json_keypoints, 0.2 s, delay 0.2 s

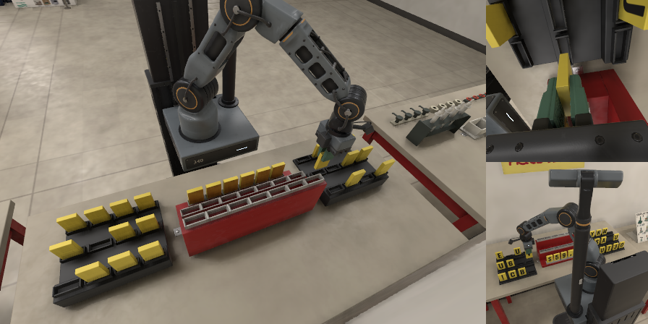R 405 298 137, 1 0 -100, 100 -4 1, 11. Base. Camera 730 -173 658, -57 32 -76, 42 91 6
{"arm": {"points": [404.5, 297.4, 256.8, 389.7, 298.4, 136.7, 420.8, 297.2, 136.9]}, "base": [0.0, 0.0, 0.000]}

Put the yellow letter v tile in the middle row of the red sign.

{"arm": {"points": [412.6, 231.6, 291.7, 403.0, 232.2, 171.7, 423.1, 231.5, 171.8]}}
